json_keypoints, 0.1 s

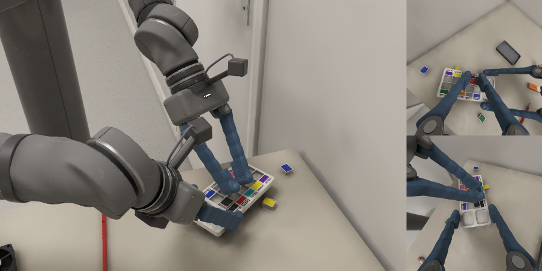R 602 -199 844, 9 65 -75, 99 -14 0, 75. L 620 -150 868, 63 -21 -75, -14 -98 15, 18. Camera 854 -605 1350, -43 67 -61, 85 53 -2
{"right": {"points": [590.6, -277.8, 933.6, 555.0, -192.5, 843.6, 648.6, -206.2, 843.4]}, "left": {"points": [544.6, -125.1, 958.0, 617.7, -169.0, 871.4, 623.1, -132.0, 865.6]}}

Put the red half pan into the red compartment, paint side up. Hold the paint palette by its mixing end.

{"right": {"points": [590.5, -278.0, 933.8, 559.3, -193.3, 843.8, 644.4, -205.8, 843.6]}, "left": {"points": [546.6, -122.3, 956.1, 618.7, -165.7, 869.0, 623.5, -133.0, 863.1]}}
